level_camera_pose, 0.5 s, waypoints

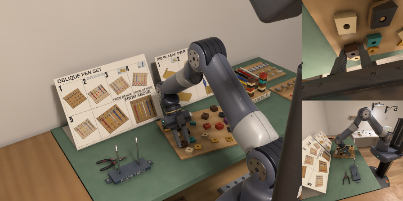R 90 850 1057, 26 85 -46, 88 -1 48, 29. Base. Camera 876, -2 52 85, 100 4 0
R522713514526585454588499548029 B500500500

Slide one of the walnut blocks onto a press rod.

R522709514526585454588499548000
